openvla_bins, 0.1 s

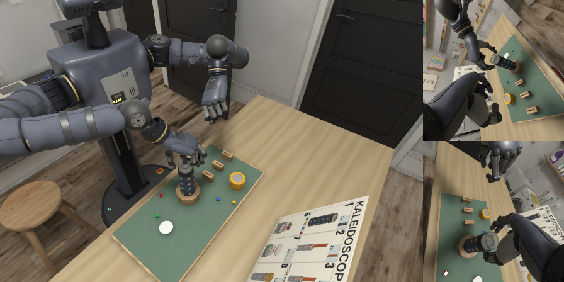R -76 66 716, 2 77 63, 97 -16 17, 54, tips 15 12 125, 24 81 125, 7 81 125, -10 40 66, -21 40 59. L 24 -70 791, 33 78 54, 44 -63 64, 15, tips 17 -25 106, 17 -66 107, 7 -44 73, -10 -40 66, -21 -39 59. Camera 730, 1 -71 -70

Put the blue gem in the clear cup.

128 128 127 128 128 128 145 128 128 128 128 128 128 128 128 128 128 128 128 128 128 128 128 128 128 128 128 128 38 128 128 128 128 127 128 128 128 128 128 128 128 128 128 128
